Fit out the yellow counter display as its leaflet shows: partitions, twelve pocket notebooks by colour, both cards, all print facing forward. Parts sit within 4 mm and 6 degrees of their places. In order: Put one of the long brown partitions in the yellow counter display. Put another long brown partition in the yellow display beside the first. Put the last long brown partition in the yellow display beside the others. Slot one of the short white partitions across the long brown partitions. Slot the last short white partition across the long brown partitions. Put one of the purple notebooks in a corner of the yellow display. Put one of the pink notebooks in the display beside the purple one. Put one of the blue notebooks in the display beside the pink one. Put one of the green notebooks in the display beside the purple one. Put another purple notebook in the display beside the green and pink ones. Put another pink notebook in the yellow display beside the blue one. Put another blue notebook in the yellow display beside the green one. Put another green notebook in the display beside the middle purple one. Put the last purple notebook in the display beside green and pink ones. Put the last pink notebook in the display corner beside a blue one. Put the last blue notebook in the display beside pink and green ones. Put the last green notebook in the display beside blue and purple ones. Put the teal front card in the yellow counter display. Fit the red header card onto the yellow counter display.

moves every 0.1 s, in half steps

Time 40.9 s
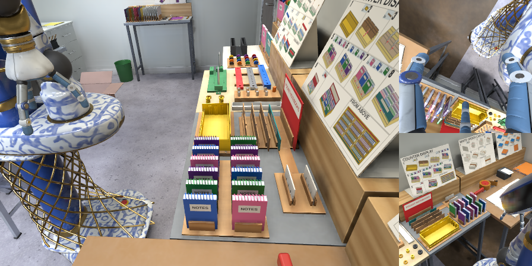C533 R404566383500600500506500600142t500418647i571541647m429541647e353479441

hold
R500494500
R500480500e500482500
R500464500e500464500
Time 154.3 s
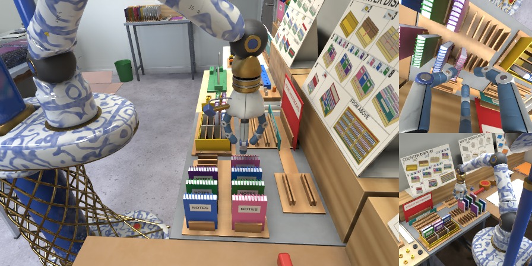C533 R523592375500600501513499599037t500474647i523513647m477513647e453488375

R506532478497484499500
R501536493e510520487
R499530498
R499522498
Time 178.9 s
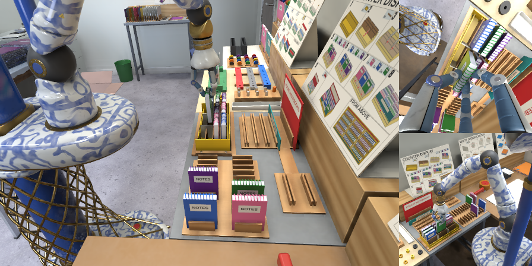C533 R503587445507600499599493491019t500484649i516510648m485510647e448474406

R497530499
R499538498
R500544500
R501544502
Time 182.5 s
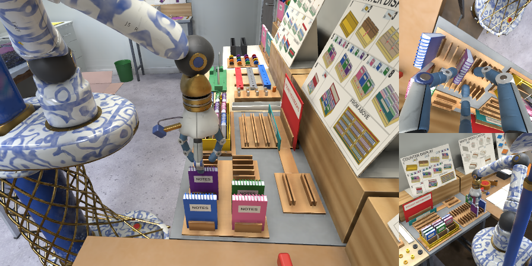C533 R497596365500600500509500600037t500474646i523513647m477514647e430487355

R500530500
R500520500
R499512498
R499508498e499508492
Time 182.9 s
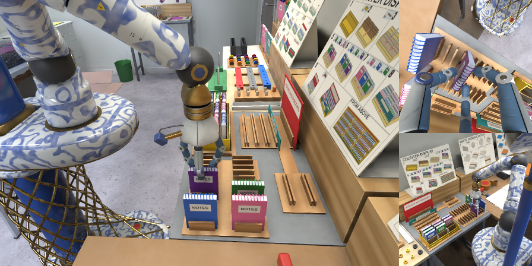C533 R496600364500600500509500600037t500474646i523513647m477514647e432489354

hold
hold
hold
Rt500505502i496498501m504497501
hold
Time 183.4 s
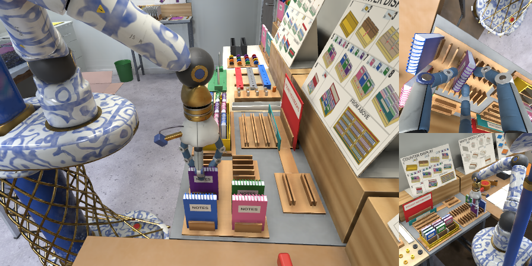C533 R497601364500600500509500600033t500476648i522512647m479512648e432490354

Rt500505502i495497500m505497500
Rt500508500i494497499m506497499
Rt500509498
Rt500509498
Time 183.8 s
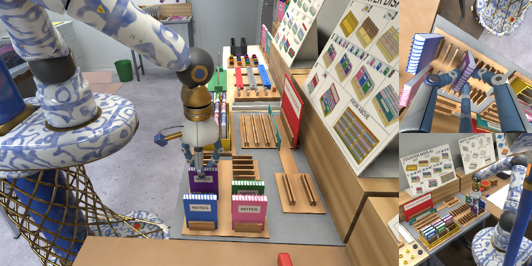C533 R497601364500600500509500600022t500483648i516511647m484511647e432490354

Rt500512496i496497499m503497498
Rt500512495i495495498m504494497
Rt500514494i495492497m505492496
Rt500515493i495490497m506489496
Rt500516492i495488496m505488496
Rt500516491
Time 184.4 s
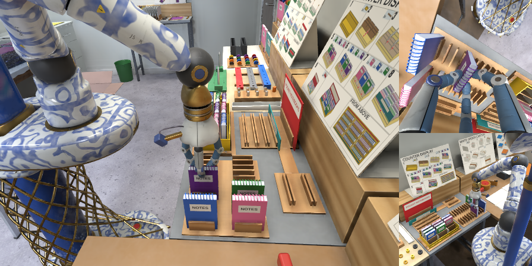C533 R496601364500600500509500600019t500485648i516511647m484511647e432490354

R500496500
R500472500
R500440500
R500408500
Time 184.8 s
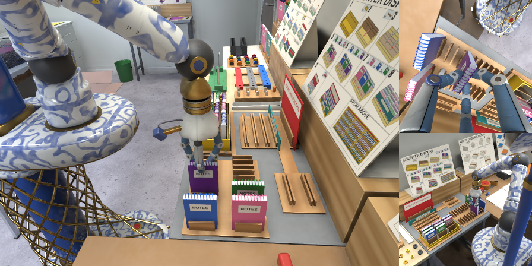C533 R497595364500600500509500600019t500485647i516511647m484511647e429487355

R500388500
R500388500
R500400506502504499500e469468525
R502436527503522501500
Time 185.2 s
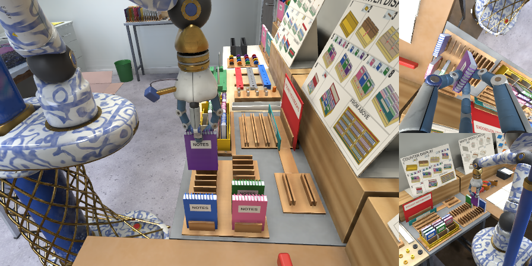C533 R496572365501600500510500599019t500485647i516511647m484511647e421478362

R503468550503542501500
R503490576503558501500
R504498589504570500500
R504500594504576498500
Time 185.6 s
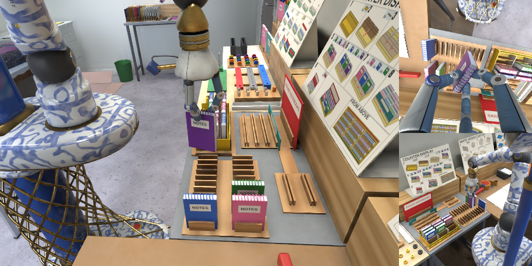C533 R497568379501600501548499588019t500485647i516511647m484511647e423472372

R504500595504576498500
R503500596504576498500e512480556
R504500595504576498500
R504500594503574497500
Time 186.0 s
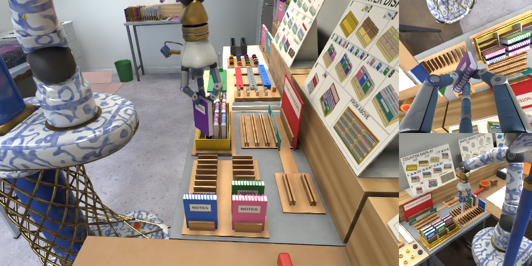C533 R499569399503600501587496549019t500485647i516511647m484511647e426467385

R503502596503574497500
R503502592503572497500
R504510578501562497500
R506534558501542497500
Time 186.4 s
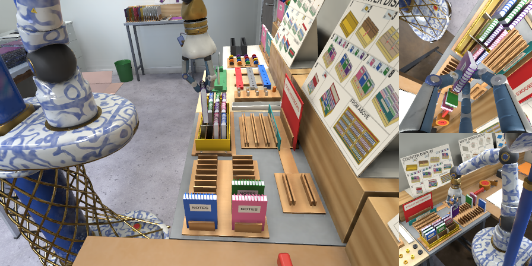C533 R500570418506600500600494501019t500485647i516511647m484511647e430466396

R509558537502522499500
R508564520e549526488
R505554511e541522490
R502536506e526514494
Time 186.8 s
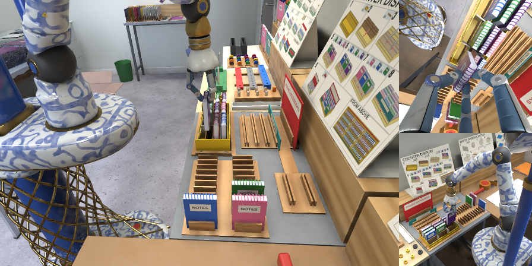C533 R501582424506600500599494491019t500485647i516511647m484511647e439470395

R501520502e513508499
R501508502e504504500
R500502500499500498500e502500499
Re502500499
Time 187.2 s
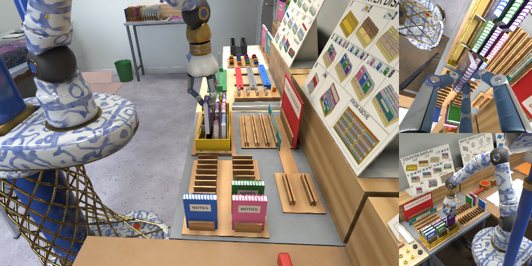C533 R502585424507600500599493491019t500485647i516511647m484511647e441471395

hold
R500500500
hold
R500500500
R497506503498500494500
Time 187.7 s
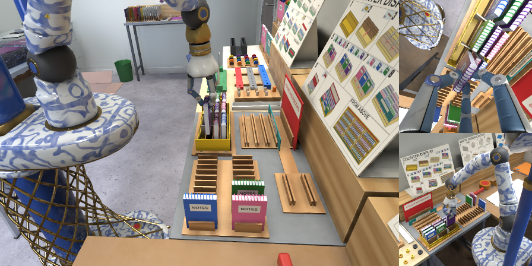C533 R502585424508600499599492491019t500485647i516511647m484511647e441471395

R496514506496500491500
R496516506497498493500
R497514503
R498512501
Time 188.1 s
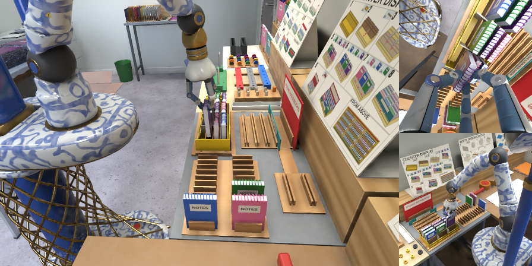C533 R501588425512599498599488492019t500485647i516511647m484511647e442471397

R499512503502500499500
R500518500
R498524496504500500500
R500530496
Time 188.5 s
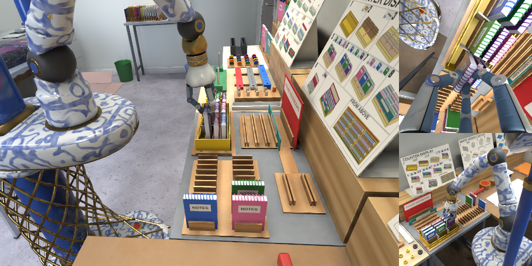C533 R501592425512599499599488492019t500485647i516511647m484511647e444472396

R500534496
R501534497
R499530498
R500522500
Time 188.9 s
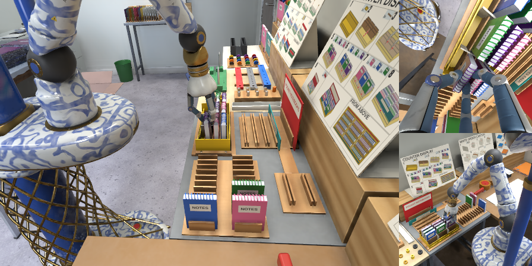C533 R501600425512599500599488492019t500485647i516511647m484511647e449475397

R500516500
hold
R500502500
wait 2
R500504500t500508496i497495498m503495498
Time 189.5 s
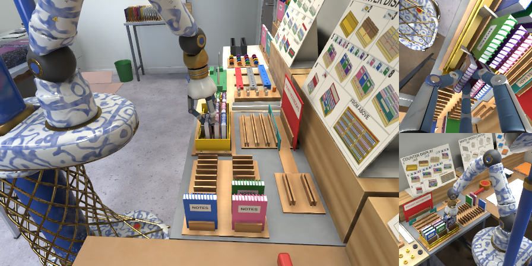C533 R501601425512599500599488492019t500485647i515511647m484511647e450476397

Rt500501500i499500500m501500500
R499504498t500499500i501500500m499500500
Rt500498500i502500500m498500500
R500496500t500498500i503500500m497500500
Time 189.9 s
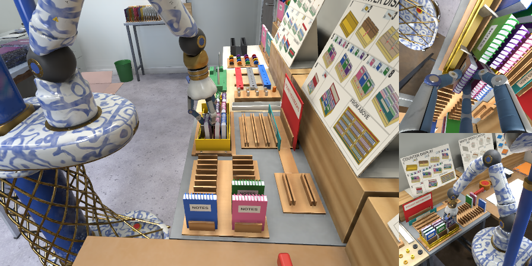C533 R501602425512599500599488492022t500483648i516512647m484512647e450477397

R500486500t500498500i504501500m496501500
R502464499t500490499i508503500m491503500
R503448492500496500500
R508450462500482500500t500494499i504501499
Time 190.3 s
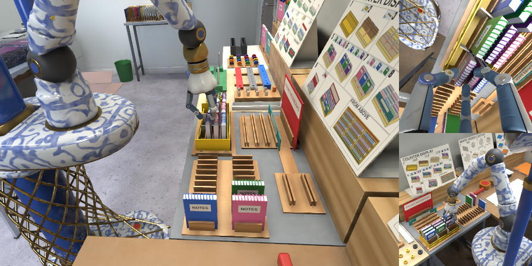C533 R502595424512599500599488493037t500475647i522515647m477514647e446474396

R518464428499462503500i501499500m499499500
R529482395500444504500i500499500m502498500e486522408
R532496377500434506500e493540393
R534500367498430505500e494548395
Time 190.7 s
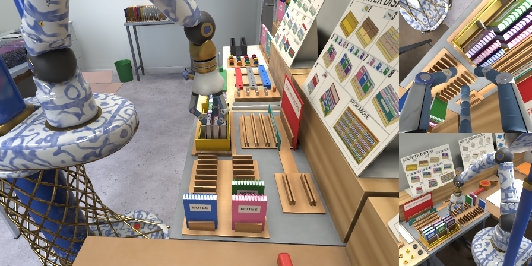C533 R505590408509600503597490523038t500473647i524514647m476514647e442477379

R534500367497428503500
R532502368495428504500i499499500
R534502365494428502500
R534502367494428502500
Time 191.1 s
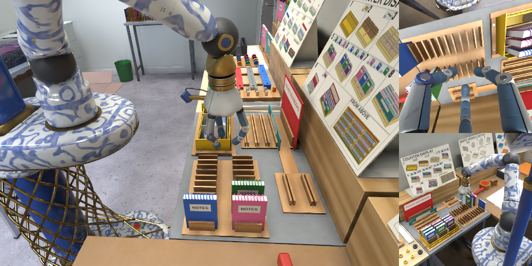C533 R513590376503600505569494572037t500473647i523513647m477513647e441489361

R534502367494428500500e504566442
R533502370492428501500e507566449
R532504377491432499500
R524514406493448499500
